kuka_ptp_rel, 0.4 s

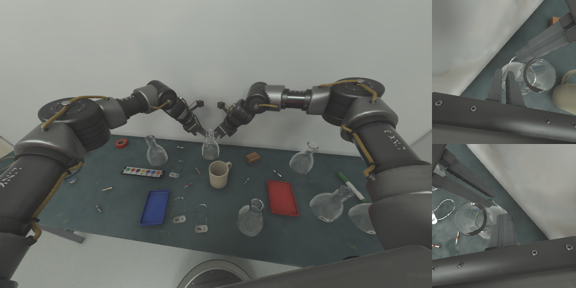R joints 96 28 -103 91 -47 -6 -72, 659 -99 914, 40 41 -82, 71 -70 0, 0. L joints 93 4 -99 56 -51 21 -108, 677 -47 914, 12 -56 -82, -98 -20 0, 8. Torso joints 670. Base. Head -9 44. Camera 131 -13 1370, 71 -11 -70, -16 -99 0

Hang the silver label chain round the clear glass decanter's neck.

R: PTP_REL {A1 -0.03, A2 0.10, A3 -0.05, A4 -0.59, A5 0.11, A6 0.43, A7 -0.53}
R: GRIP(12.0)
L: PTP_REL {A1 0.76, A2 0.47, A3 -0.02, A4 -0.11, A5 -0.48, A6 0.85, A7 -0.22}
L: GRIP(12.0)
